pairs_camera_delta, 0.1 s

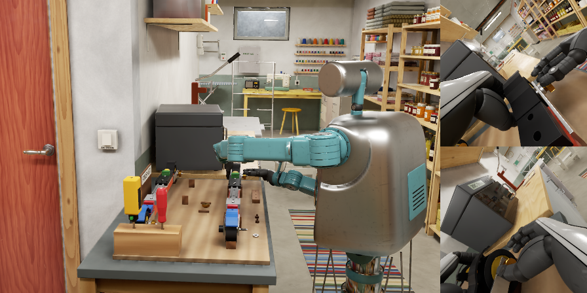R 115 117 2037, -100 -3 5, 5 -3 100, 38, tips 18 19 125, 24 72 126, 6 72 126. L 35 123 2023, 0 85 53, -6 53 -85, 7, tips 16 -32 124, 17 -63 125, 6 -45 63. Base. Camera 1495, 1 -98 -21

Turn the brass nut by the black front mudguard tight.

R: position x=+1 y=-3 z=+13 rotation rx=+0.0 ry=+0.1 rz=-0.1 grip=-16 thumb thumb_x=-2 thumb_y=+5 thumb_z=-1 index index_x=+0 index_y=-1 index_z=+0 middle middle_x=+0 middle_y=+0 middle_z=+0 | L: position x=+3 y=+0 z=+0 rotation rx=-0.1 ry=+0.2 rz=-0.1 grip=-7 thumb thumb_x=+5 thumb_y=-17 thumb_z=-6 index index_x=+2 index_y=+20 index_z=-8 middle middle_x=+0 middle_y=+0 middle_z=+0 | base forward=+0 left=+0 turn_left=+0.0
